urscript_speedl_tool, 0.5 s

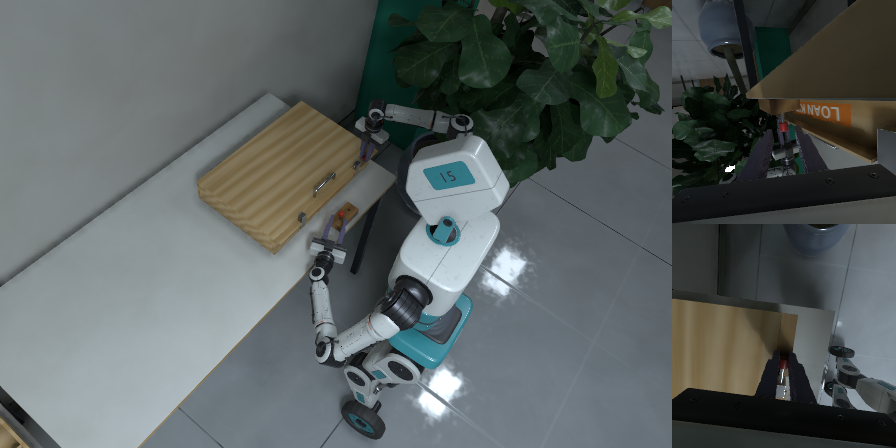R 334 1611 1459, 0 100 1, 78 0 -62, 16. L 233 1659 1171, 27 0 96, -96 0 27, 40. Base. Camera 2528, 11 82 57, 99 -13 0

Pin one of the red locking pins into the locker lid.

speedl(in_tool([-0.024, 0.001, 0.000, 0.00, 0.00, 0.00]), a=5) # right
rq_move(255) # right
speedl(in_tool([0.000, 0.000, 0.000, 0.00, 0.00, 0.00]), a=5) # left
rq_move(176) # left
set_base([0.000, 0.000, 0.000])
